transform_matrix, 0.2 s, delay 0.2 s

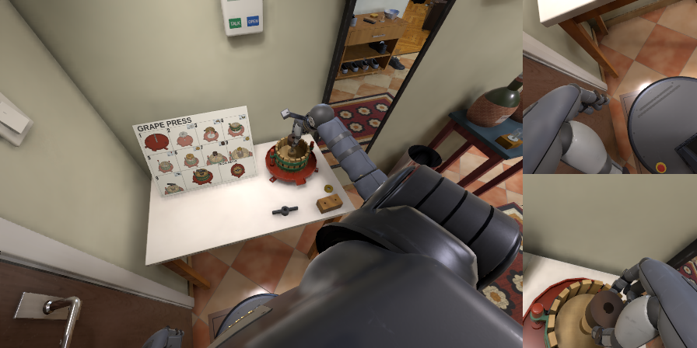R 490 -548 167, 14 15 -98, 76 -66 0, 27, tips 15 17 124, 14 73 125, 6 45 63, -10 43 55, -22 41 51. L 180 129 60, -48 -8 -87, -87 13 47, 96, tips 15 12 123, 21 -106 124, 4 -106 125, -13 -107 122, -28 -104 102. Base. Head -39 53. Camera 89 -76 743, 48 -36 -80, -63 -78 -2
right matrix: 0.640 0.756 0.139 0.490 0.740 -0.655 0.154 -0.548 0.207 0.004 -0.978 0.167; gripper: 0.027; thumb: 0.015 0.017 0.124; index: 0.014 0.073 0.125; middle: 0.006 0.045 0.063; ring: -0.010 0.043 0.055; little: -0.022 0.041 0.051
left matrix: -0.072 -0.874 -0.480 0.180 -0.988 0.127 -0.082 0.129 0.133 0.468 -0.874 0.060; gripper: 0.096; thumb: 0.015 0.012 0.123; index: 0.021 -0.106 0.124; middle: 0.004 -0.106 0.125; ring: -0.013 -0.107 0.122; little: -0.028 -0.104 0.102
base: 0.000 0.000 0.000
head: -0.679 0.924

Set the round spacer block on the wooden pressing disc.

right matrix: 0.641 0.755 0.139 0.490 0.739 -0.656 0.154 -0.549 0.207 0.004 -0.978 0.131; gripper: 0.012; thumb: 0.015 0.038 0.120; index: 0.017 0.052 0.120; little: -0.021 0.041 0.051
left matrix: -0.072 -0.874 -0.480 0.180 -0.989 0.127 -0.082 0.130 0.132 0.468 -0.874 0.060
